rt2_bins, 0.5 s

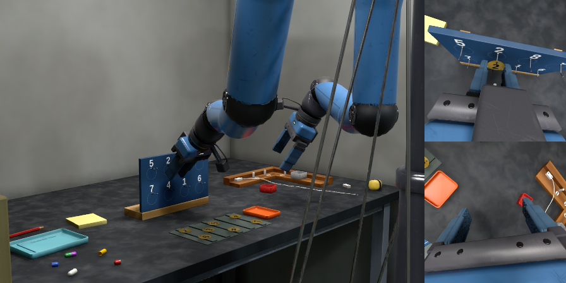R 402 -429 984, 53 5 -85, 61 -71 34, 94. L 571 -164 967, 69 -13 -71, -18 -98 0, 29. Camera -350 1017 1281, 56 -82 -15, -83 -56 0

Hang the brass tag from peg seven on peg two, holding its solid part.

0 128 128 128 128 128 128 0 135 127 126 120 86 129 187
